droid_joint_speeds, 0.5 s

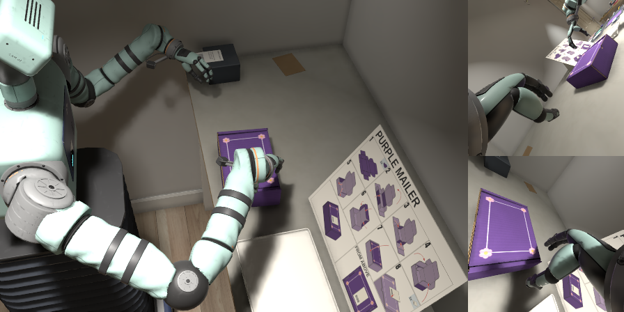R joints 60 46 -48 99 83 -72 40, 535 -79 984, -1 9 -100, 76 64 5, 70, tips 12 -2 104, 18 80 105, 3 80 106. L joints 5 29 28 107 112 -84 -31, 447 351 972, 47 -37 -80, -56 57 -60, 25, tips 13 -20 105, 20 -57 105, 5 -58 105. Torso joints 283. Base. Camera 305 -824 1956, 13 65 -75, 98 -20 0

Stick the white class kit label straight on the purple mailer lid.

[0.00, 0.00, 0.00, 0.00, 0.00, 0.00, 0.00, 0.13, 0.000, 0.000, 0.000, 0.000, 0.000, 0.000, 0.000, 0.000, 0.000, -0.22, -0.22, 0.34, 0.20, -0.37, 0.34, 0.00, 0.70, 0.000, 0.001, 0.002, 0.000, -0.005, 0.002, 0.000, 0.001, 0.002, 0.000, 0.000, 0.000, 0.000]
